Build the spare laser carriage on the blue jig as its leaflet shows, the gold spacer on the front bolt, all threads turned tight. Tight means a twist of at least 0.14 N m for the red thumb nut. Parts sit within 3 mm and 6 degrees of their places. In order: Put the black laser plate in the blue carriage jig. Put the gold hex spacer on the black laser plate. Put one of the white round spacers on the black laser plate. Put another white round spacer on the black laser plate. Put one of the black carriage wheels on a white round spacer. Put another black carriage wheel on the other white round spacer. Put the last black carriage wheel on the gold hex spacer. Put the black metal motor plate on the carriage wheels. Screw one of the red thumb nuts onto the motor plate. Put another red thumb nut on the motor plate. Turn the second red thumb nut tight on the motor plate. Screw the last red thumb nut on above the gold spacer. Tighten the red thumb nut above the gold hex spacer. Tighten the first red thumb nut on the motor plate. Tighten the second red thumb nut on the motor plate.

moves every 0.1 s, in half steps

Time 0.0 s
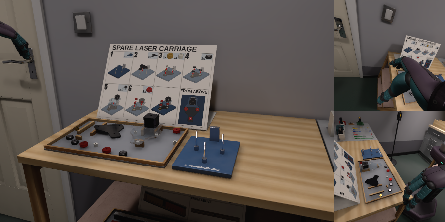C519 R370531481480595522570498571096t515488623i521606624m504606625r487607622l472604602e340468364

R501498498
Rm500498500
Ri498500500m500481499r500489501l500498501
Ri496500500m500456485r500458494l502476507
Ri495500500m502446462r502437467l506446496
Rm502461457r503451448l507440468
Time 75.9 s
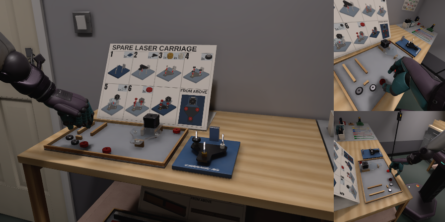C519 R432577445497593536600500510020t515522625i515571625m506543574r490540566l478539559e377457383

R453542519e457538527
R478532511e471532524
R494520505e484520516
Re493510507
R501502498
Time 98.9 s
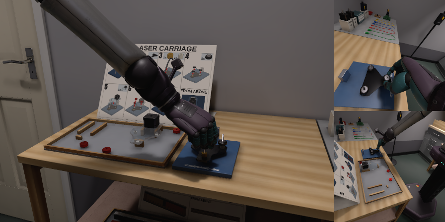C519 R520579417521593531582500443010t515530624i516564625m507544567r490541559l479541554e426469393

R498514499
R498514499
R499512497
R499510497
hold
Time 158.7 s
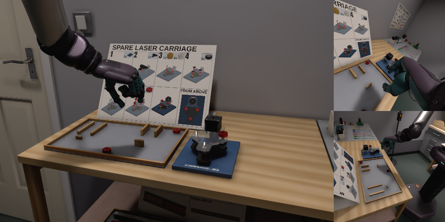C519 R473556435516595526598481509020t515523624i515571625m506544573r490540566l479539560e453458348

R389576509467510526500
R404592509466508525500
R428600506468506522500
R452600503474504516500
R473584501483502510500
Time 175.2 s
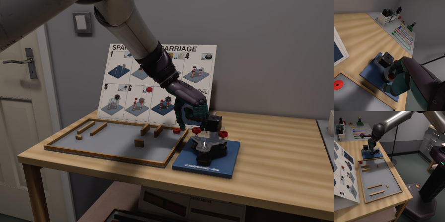C519 R514576439500600501597500477021t515522624i514573625m506544574r490540566l479539559e469485365

Ri501488498
hold
Ri500499500
R500498500i499507501
Ri499508502
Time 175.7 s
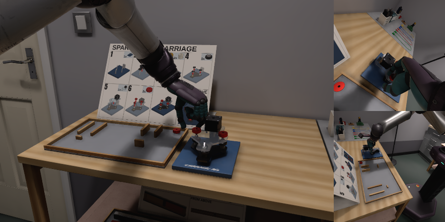C519 R514576441500600500597501477016t515522624i515563624m506544574r490540566l479539559e469486366

hold
Ri500505501
hold
R499498494i500504500
R497498491i500505500
R496498488
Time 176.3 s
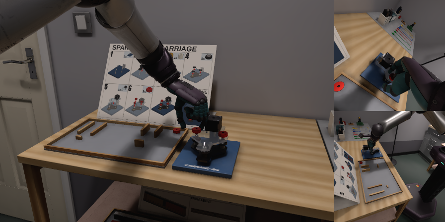C519 R514576440500600501597500477021t515522624i515573625m506544574r490540566l479539559e469486366

R493500485
R491500484i500499500
R491498484498500499500i500498500
R491498482i500497500
R489500480i499495499
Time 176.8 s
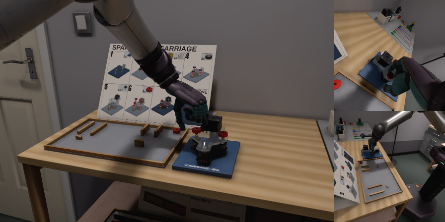C519 R514576438500600500597500477023t515522624i516576626m506544574r490540566l479539559e469484364

R489500480500502500500
R488500482i499491499
R487500484i500489499
R486500485i500488499
R484500489i501488498
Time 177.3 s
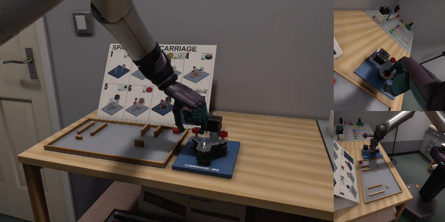C519 R513577434501600500597499476022t515522624i514575626m506544574r490540566l479539559e469482362

R481500492500500500500i501488498
R481498496i502488498
R478498500
R479498505i502490499
R482498509
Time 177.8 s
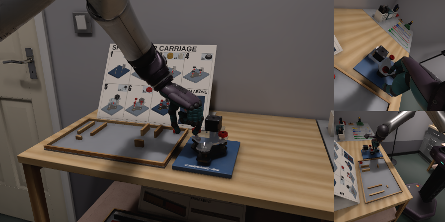C519 R510577433501600500597499476019t515522624i515569625m506544574r490540566l479539559e468481361

R482498512
R485500514i501496499
R489500516i501499499
R493500517i501502500
R496500517i500504501
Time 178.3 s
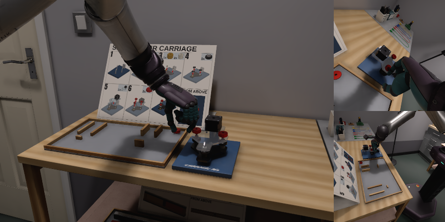C519 R507577435501600500597499476016t515522624i516563624m506544574r490540566l479539559e468481363

R498500518i500506501
R500500517i500507502
R504500515i500508502
R507500515i500509502
R509500511i499509501
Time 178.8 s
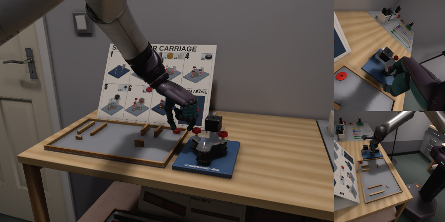C519 R508576439501600500597499476018t515522624i516566625m506544574r490540566l479539559e467483365

R510500510i499510501
R512500508i499510501
R515500506i499511501
R518500502
R518500498i498510501
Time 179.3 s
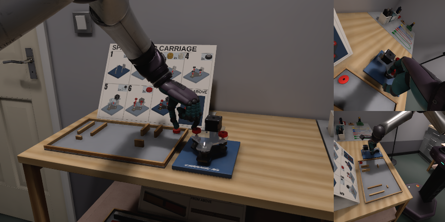C519 R510577441500600500597500476020t515522624i516571625m506544574r490540566l479539559e468484367

R517500492
R515500489
R512500486
R510500482i498503500
R506498480
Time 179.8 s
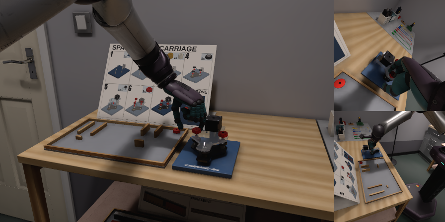C519 R513577440501600500597499477023t515522624i515577626m506544574r490540566l479539559e468485366

R503498478i498500500
R500498478i499497499
R496500481i499495499
R494500484i500493499
R491500484i500492499
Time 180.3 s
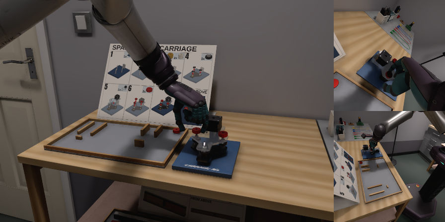C519 R513577436501600500597499476024t515522624i514579626m506544574r490540566l479539559e469483363

R489500485i500490499
R487498484i500489499
R485498487i501488499
R482498490i502488499
R482498495i502488499
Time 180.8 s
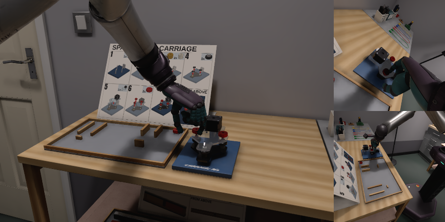C519 R512577433501600500597499476022t515522624i514574626m506544574r490540566l479539559e468482361

R480500498
R479500502i502490498
R480500508i502491498
R482498512
R484498516i501495499
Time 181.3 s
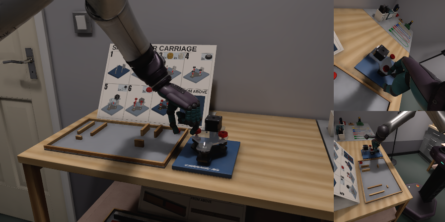C519 R509577433501600500597499476017t515522624i515565624m506544574r490540566l479539559e468481362

R488498518i501498500
R492500519i501501500
R496500517i500503501
R499500516i500505501
R500500514i500507502
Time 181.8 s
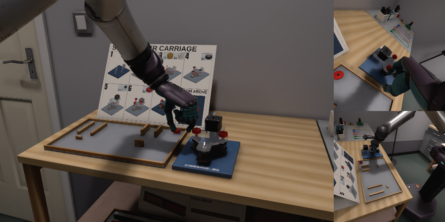C519 R507577437501600500597499476017t515522624i516564624m506544574r490540566l479539559e467482364

R503500514i500508502
R505500513i500509501
R510500514i499509501
R511500512i499510501
R513500509i499510501
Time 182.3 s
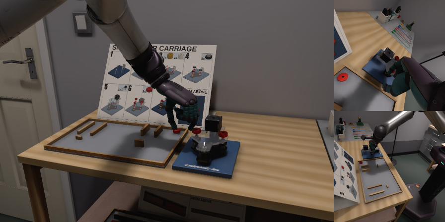C519 R508577440501600500597499476018t515522624i516568625m506544574r490540566l479539559e467483366

R514500505i499510501
R516500501i499510501
R517500500
R518500495i498510501
R517500490
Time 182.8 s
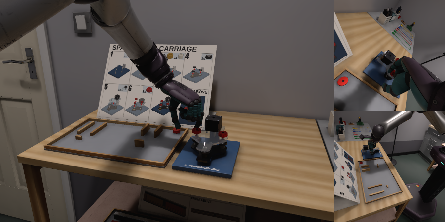C519 R511577441501600500597500476022t515522624i515574626m506544574r490540566l479539559e468485367

R515500486
R511500484i498504500
R506498480i498502500
R504498481i498499500
R500498478i499497500
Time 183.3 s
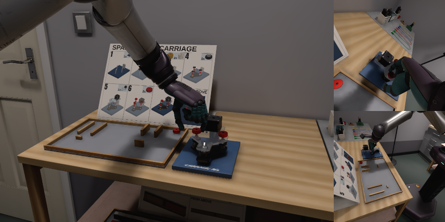C519 R513577438501600500597499477025t515522624i514579626m506544574r490540566l479539559e468484365

R499500480i499495500
R495500482i500493499
R492500483i500492499
R490500483i500491499
R487500484i500489499
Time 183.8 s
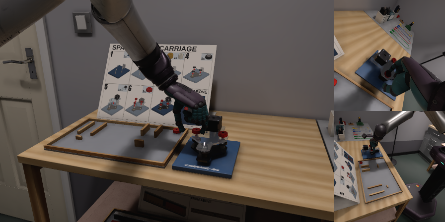C519 R513577435501600500597499476024t515522624i514578626m506544574r490540566l479539559e469483363

R486500485i501488498
R482500490i501488498
R482498495i502488498
R480498498
R480498501i502489499
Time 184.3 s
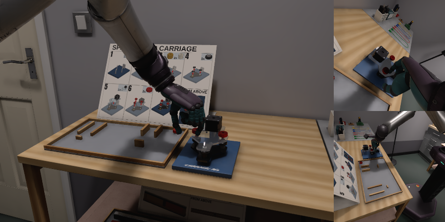C519 R511577433501600500597499476020t515522624i514571625m506544574r490540566l479539559e468481361

R481498506
R482498512
R483498515
R486500517i501497499
R490500518i501500500
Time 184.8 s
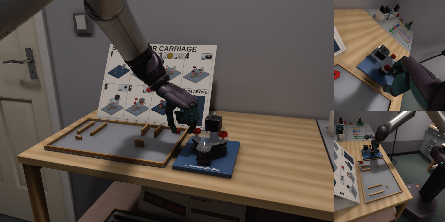C519 R508577435501600500597499476016t515522624i516563624m506544574r490540566l479539559e467481363

R496500517i501503500
R499500516i500505501
R500500514i500507501
R503500514i500508502
R505500513i499509502
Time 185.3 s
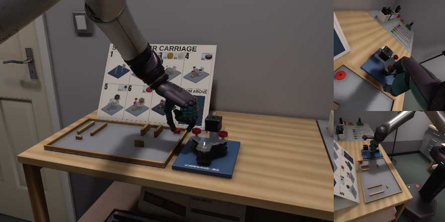C519 R507577438501600500597499476017t515522624i516566625m506544574r490540566l479539559e467482365

R509500511i499509501
R510500510i499509501
R512500508i499510501
R515500506i499510501
R517500504i499510501
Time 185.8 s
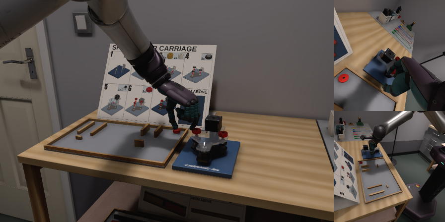C519 R509577441501600500597500476019t515522624i516569625m506544574r490540566l479539559e467484367

R517500500i499510501
R518500495
R515500489i498508501
R515500486
R513498485i498503500
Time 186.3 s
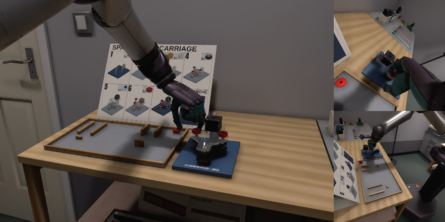C519 R512577440500600500597500477023t515522624i515577626m506544574r490540566l479539559e468485367

R511498484i498501500
R510498482i499499499e508504488
R508498481i499498499
R508500481i499496499
R507498483i499496500
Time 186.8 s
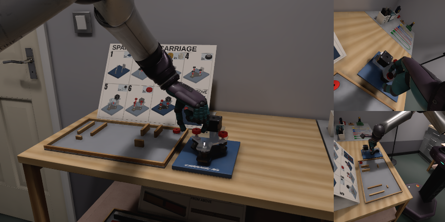C519 R514577438501600500597499476023t515522624i514577625m506544574r490540566l479539559e469485364

R506498485i500495500
Ri500495500
Ri500495500
hold
Ri501496499
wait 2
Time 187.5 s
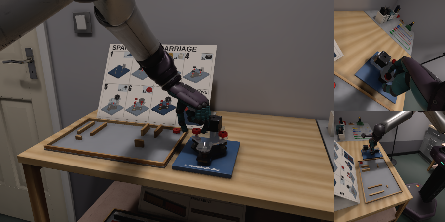C519 R515577436501600500597499476021t515522624i515572625m506544574r490540566l479539559e469484363

hold
R495498497i500496500
R492498494
R487498494
R484500491
R481500492i501495499
R481500492
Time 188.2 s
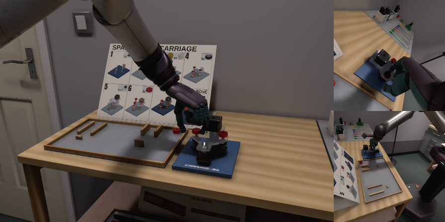C519 R514577435501600500597499476022t515522624i515574626m506544574r490540566l479539559e469483362

R480500491i501493498
R480500494i501491498
R479498495i501490498
R480498498i501490499
R480498501i501489499
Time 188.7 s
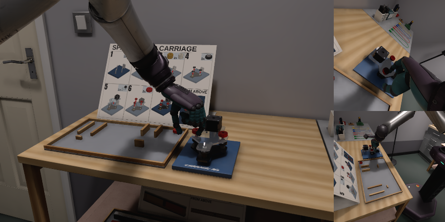C519 R511577433501600500597499476022t515522624i514574625m506544574r490540566l479539559e469482361

R481498506
R483498510i502491499
R484498513
R488500514i501498499
R491500516i501499500
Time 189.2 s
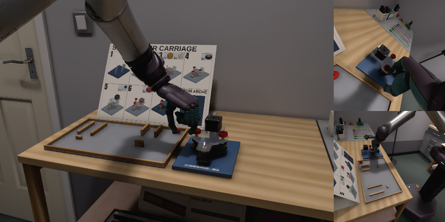C519 R508577434501600500597499476017t515522624i515565624m506544574r490540566l479539559e468481362

R496498517i501501500
R498498513i500504501
R500498514i500506501
R503500514i500507501
R507500515i499508501
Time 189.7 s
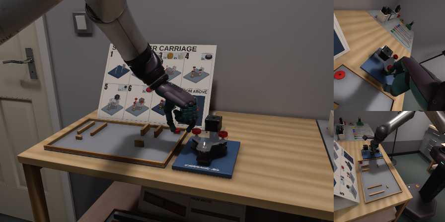C519 R507577438501600500597499476017t515522624i516565624m506544574r490540566l479539559e468483365

R508500513i499508501
R512500511i499509502
R512500508i499509502
R515500506i499509501
R518500502i499509501
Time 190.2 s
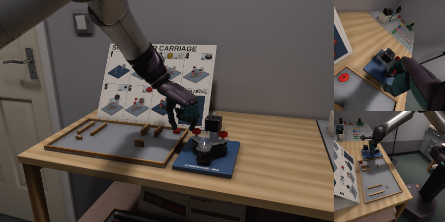C519 R508577441500600500597500476019t515522624i516569625m506544574r490540566l479539559e468484367

R520500499
R518500495
R515500489i499507500
R513500485
R511498484i499502500
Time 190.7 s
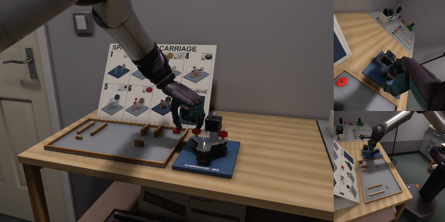C519 R511577441500600500597500477022t515522624i516574626m506544574r490540566l479539559e468485366

R511498481
R508498478i498503500
R505498475
R505498472i497504500
R498498499500500500500
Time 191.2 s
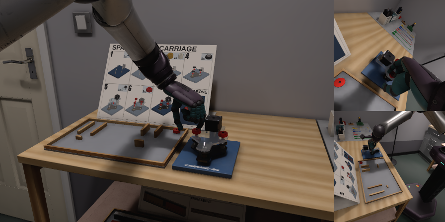C519 R512577440500600501598500478020t515522624i517571626m506544574r490540566l479539559e469484365

hold
hold
Ri496503500
hold
hold
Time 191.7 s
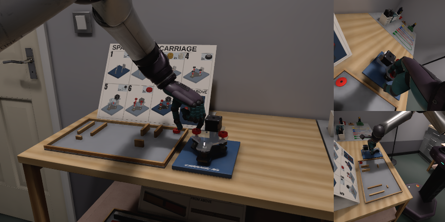C519 R512577440500600501598500478021t515522624i515573626m506544574r490540566l479539559e468485365

R503480499t500501500i499498499
R502464511502500497500t501505500i501493499m500500499r500500499l500500499
R493452534511486488500t501510499i502488498m500500497r500500497l501500497
R479452559516470480500t501510498i502489498m500500497
R467470579516452480500t500509498i501491498m500500497r500500497l501501497
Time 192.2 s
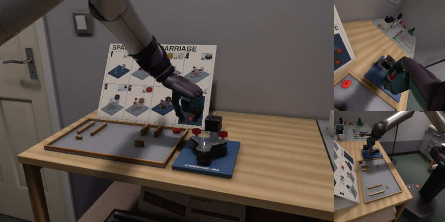C519 R512572443503600504598498481010t516529624i516564624m506544572r490540564l479539557e467482365

R462486590511442484500t499495501i499506501m500500502r500500502l500500502
R461510595499438494500t499492502i498508502m500500502r500500502l500500503
R464530594488440504500m500500502r500500502
R471548582482452512500m500500502r500500502
R477558565481464514500l500500501
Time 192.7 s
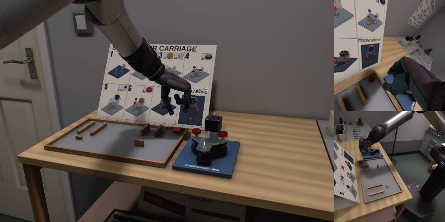C519 R505574463505600506597494523015t515526624i515568625m507544573r490540565l479539559e466486371

R486556539
R492546519494490505500
R497528505
R498514499
hold
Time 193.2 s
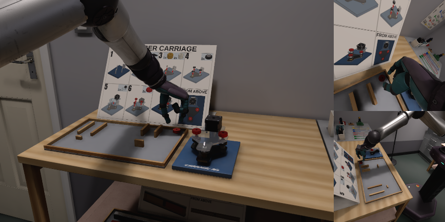C519 R503582468500600501595500531016t515525624i515568625m507544574r490540566l479539560e467493376

hold
hold
hold
R503512502500508500500
R505526506498516499500
R507540507498518499500
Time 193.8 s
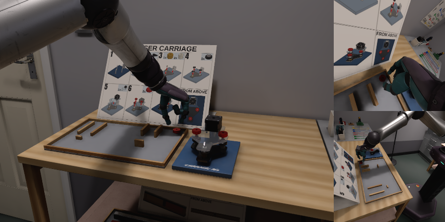C519 R503583468500600501595500530016t515525624i515568625m507544574r490540566l479539560e467495377

R505544506498514499500
R503538502500508500500
R502528501
hold
hold
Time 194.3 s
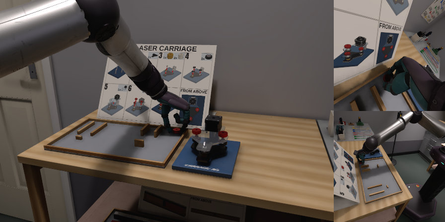C519 R504591470500600500597500522016t515525624i515568625m507544574r490540566l479539560e466500381

hold
R499500497
Rt500505500i500496500
hold
Rt500505500i500495500
Rt500501500i500499500
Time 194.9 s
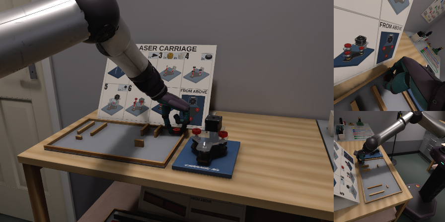C519 R504591470500600500597500522011t515528625i515565626m507544574r490540566l479539560e466500381

Rt500505499i501495499m500500499r500500499l500500499
Rt501509497i502491497m500500497r500500497l501500497
Rt501512497i502489497
Rt501511497m500500497r500500497l501501497
Rt501512497i501489497m500500497r500500497
Rm500500497r500500497l500500498
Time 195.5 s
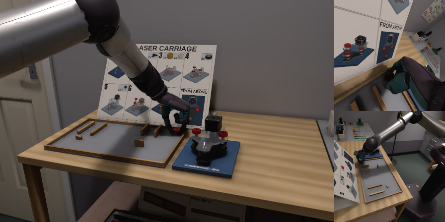C519 R504592470500600500597500522009t515529624i516564625m507544570r490540562l479540556e466500381

Rm500500497r500500497l500500498
hold
R498496499m500500497r500501497l500501498
R498490499
R498478499m500500497l500501498
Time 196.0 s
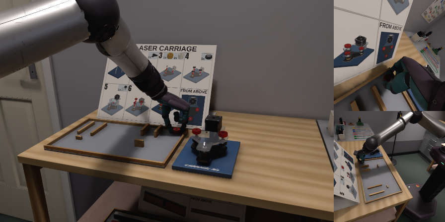C519 R504591470500600500597500522009t515529624i515564625m507544565r490541558l479541553e466500381

R499462497r499501499
R499452497
R499454497m500501499r500501499l500501499
R498464499
hold
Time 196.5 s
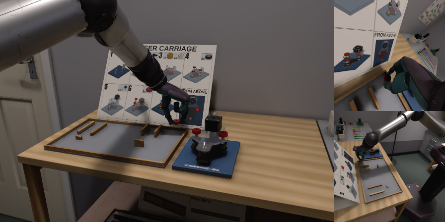C519 R504583470500600500597500522010t515529624i515564625m507545563r490542556l478542551e465496380

Rr499502499
hold
hold
R503478485505500496500
R507458468511502491500
R515436440521502480500
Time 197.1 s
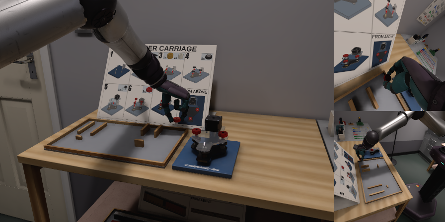C519 R505581468502600502598498522010t515529624i515564625m507545563r489543556l478542551e466493377

R521430413530502474500e504408410
R527436387529502472500e499404395
R529448370525502474500e497414391
R535462361514504483500
R537474358502504494500
